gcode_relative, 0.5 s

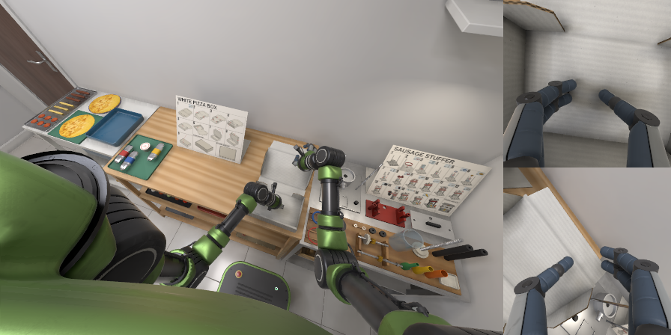R 681 -35 1047, 80 18 -57, 57 -53 63, 40, tips 0 -29 145, 12 27 147, -12 28 147. L 466 46 860, 28 4 -96, 0 -100 -5, 35, tips 0 26 144, 12 -24 145, -12 -29 145. Base. Camera 97 22 1737, 52 17 -84, 32 -95 0

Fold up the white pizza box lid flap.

T1 G91 G1 X43.5 Y-3.7 Z-26.6 A9.8 B15.1 C10.2 S40.1
T2 G91 G1 X0.4 Y0.0 Z-0.2 A0.0 B0.0 C0.0 S19.8
